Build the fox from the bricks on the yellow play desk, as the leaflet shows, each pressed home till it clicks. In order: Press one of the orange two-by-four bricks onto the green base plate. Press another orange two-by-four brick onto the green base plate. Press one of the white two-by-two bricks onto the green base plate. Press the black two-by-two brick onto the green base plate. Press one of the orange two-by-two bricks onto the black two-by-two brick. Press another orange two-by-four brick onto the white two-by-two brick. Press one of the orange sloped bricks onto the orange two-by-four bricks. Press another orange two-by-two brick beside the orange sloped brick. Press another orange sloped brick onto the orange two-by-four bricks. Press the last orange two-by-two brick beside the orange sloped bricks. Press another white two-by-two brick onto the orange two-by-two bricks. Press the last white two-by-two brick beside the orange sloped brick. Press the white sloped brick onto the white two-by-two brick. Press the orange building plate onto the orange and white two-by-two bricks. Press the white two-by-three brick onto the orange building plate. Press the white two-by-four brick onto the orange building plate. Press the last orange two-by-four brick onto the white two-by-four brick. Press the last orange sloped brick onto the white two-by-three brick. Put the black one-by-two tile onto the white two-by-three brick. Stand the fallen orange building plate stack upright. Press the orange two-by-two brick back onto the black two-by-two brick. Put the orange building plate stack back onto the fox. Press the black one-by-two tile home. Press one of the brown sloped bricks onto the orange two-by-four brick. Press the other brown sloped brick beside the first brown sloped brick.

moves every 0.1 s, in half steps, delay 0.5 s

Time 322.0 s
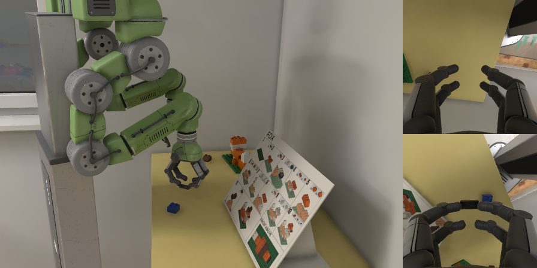C519 R489634515500600500408500539025t519479631i518520631m482516630r482484630e425596480 L475631604500600500403500476041t518529647i518471646m482472646r482529646e402585583

Ri501494497m500499500r500501499 L500506500
Ri501494497
Ri501494497
Ri501494498
Ri501494498
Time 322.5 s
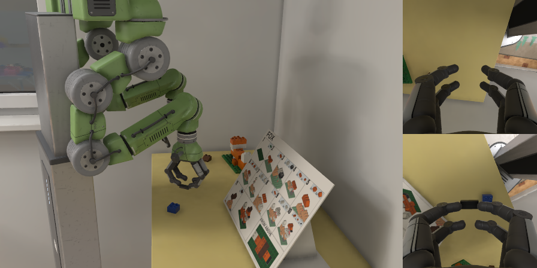C519 R490634515500600500408500539025t519479632i518520631m482516629r482484630e425596480 L475631604500600500403500476041t518529647i518471646m482472646r482529646e403585583

Ri501495498 B503503500
Ri501495497 B512511500
Ri501495497 B524521500
B534529501
Ri501495498 B537532501
